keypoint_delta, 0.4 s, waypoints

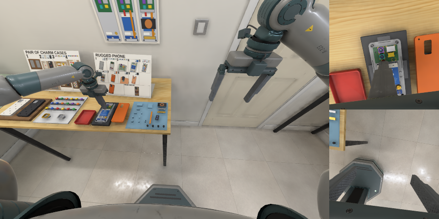R 255 293 321, 0 100 0, 100 0 -5, 128. L -400 534 496, -1 100 0, 100 1 -5, 0. Base. Camera 1381, 0 75 66, 100 0 0

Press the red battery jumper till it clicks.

R500500500 L500509500504501500495501500 B500500500
